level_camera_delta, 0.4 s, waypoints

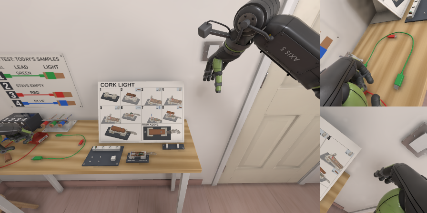R 192 166 441, 0 100 0, -2 0 100, 96, tips 15 -12 123, 21 106 124, 4 106 125, -13 107 122, -28 104 102. L -579 410 355, 3 100 1, -60 3 -80, 12, tips 18 -28 106, 18 -66 108, 6 -44 74, -10 -41 66, -21 -39 60. Base. Camera 1275, 0 52 86, 100 0 0

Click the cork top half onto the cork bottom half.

R498500500500500500500t500500500 L498501501500500500501t500500500i500500500m500500500r500500500l500500499 B500578500
